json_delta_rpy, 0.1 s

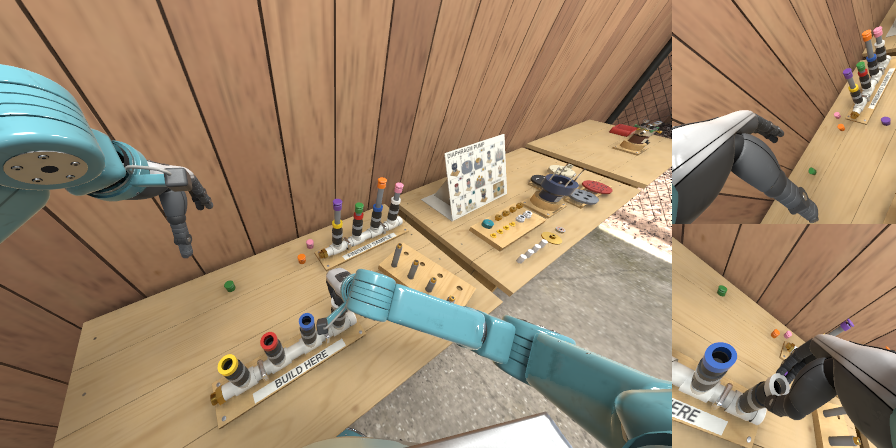R 397 -68 178, 0 0 -100, 98 18 0, 29, tips 16 23 124, 21 68 125, 3 67 126. L 441 172 439, 0 0 -100, -100 0 0, 96, tips 15 12 123, 21 -106 124, 4 -106 125. Base. Camera 122 -14 701, 72 -13 -68, -17 -98 0

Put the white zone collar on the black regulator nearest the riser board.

{"right": {"position": {"x": 0.0, "y": 0.0, "z": -1.5}, "grip": 0.15}}
